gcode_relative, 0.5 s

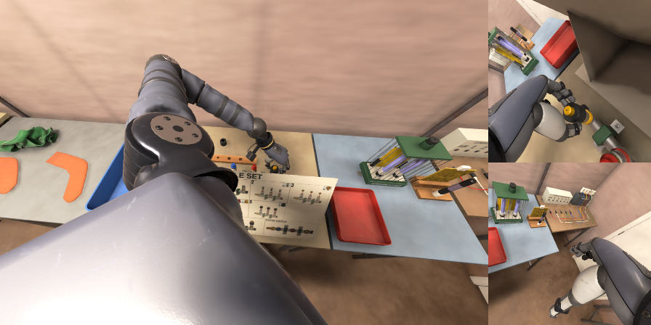R 476 -354 537, 0 0 -100, 100 0 0, 96, tips 15 -12 123, 21 106 124, 4 106 125, -13 107 122, -28 104 102. L 393 277 120, 0 0 -100, -57 82 0, 35, tips 15 -21 125, 23 -72 126, 6 -71 126, -10 -40 66, -21 -40 59. Base. Head 57 58. Camera 88 58 735, 29 44 -85, 83 -55 0

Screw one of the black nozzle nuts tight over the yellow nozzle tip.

T2 G91 G1 X-0.6 Y0.7 Z-0.2 A-0.1 B-0.1 C-11.7 S14.4
T2 M100 (thumb) 1.2 -15.4 -4.9
T2 M100 (index) -0.7 5.0 -2.7
T2 M100 (middle) 0.0 5.7 -3.8
T2 M100 (ring) 0.1 -0.1 -2.9
T2 M100 (little) 0.6 0.1 -1.4
